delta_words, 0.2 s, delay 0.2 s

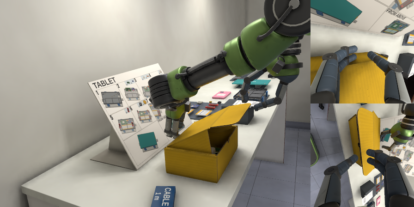R 250 206 715, -57 80 16, -71 -58 39, 20, tips 0 -19 146, 12 18 147, -12 18 147. L 48 315 833, 1 88 48, 47 -43 77, 24, tips 0 21 145, 12 -20 146, -12 -20 147. Base. Camera 1200, -2 26 97, 100 8 0

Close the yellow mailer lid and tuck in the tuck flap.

R left 5 down 8 away 2 close 14t500508500i500492500m500492500 L right 0 tipaway 0 open 1t500500500i500500500m500499500 B500500500
